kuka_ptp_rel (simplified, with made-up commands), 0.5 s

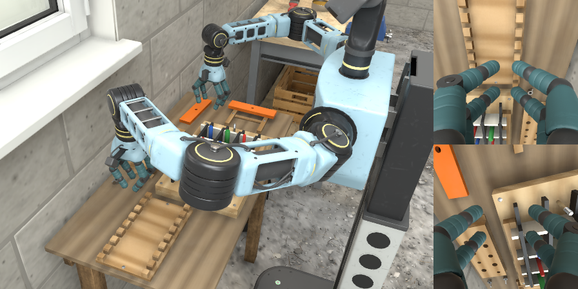R joints 92 53 -93 102 -87 85 61, 484 -212 93, 1 7 -100, -98 22 1, 52, tips 19 -34 131, 19 34 131, -19 34 131, -19 -34 131. L joints 114 59 -112 100 -78 86 38, 483 289 140, 0 0 -100, 100 0 0, 13, tips 19 15 131, 19 -15 131, -19 -15 131, -19 14 131. Torso joints 667. Base. Camera 38 969 836, 27 -76 -59, -93 -36 4

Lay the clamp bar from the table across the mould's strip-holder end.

R: PTP_REL {A1 -3.14, A2 -8.92, A3 -0.45, A4 -27.27, A5 -1.33, A6 -0.70, A7 -23.34}
R: GRIP(52.3)
L: PTP_REL {A1 0.04, A2 0.05, A3 0.01, A4 0.09, A5 -0.01, A6 0.02, A7 0.04}
L: GRIP(12.8)
